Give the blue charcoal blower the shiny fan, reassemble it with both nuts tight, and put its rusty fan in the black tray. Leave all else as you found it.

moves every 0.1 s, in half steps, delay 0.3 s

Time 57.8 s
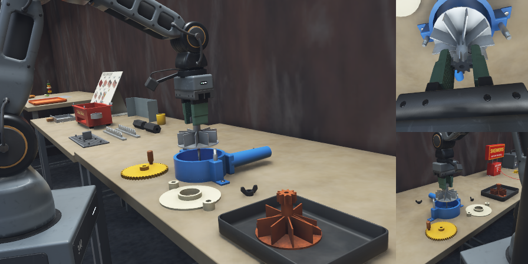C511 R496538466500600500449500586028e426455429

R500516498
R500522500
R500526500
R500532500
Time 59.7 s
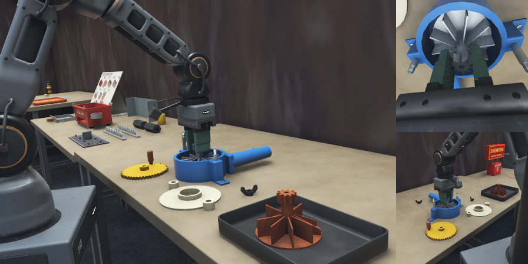C511 R496554466500600500449500586030e433458432

hold
hold
R500486500500500500520
R500464498
R498456482
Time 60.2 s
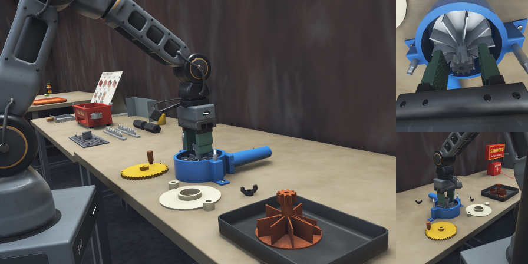C511 R496555466500600500449500586046e433458433

R491464454
R482480426
R478494406
R478504398
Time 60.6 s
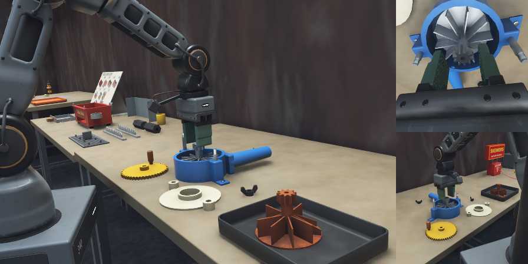C511 R495548463500600500449500586052e428456429

R478512396
R478524402
R480536410
R484546430
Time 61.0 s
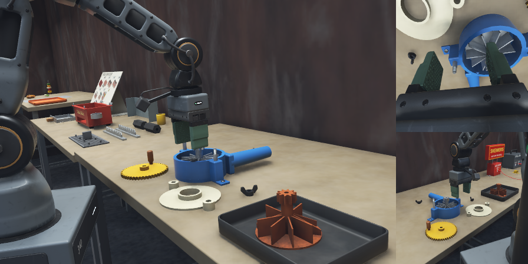C511 R491547444500600501449499586066e420453422

R491550456
R496540480
R498520494
hold
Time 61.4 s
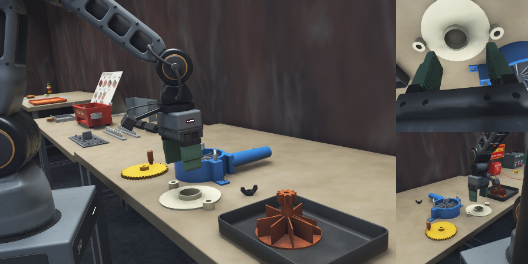C511 R487555427500600501449499586066e421453419

R500500500
hold
hold
R512522506
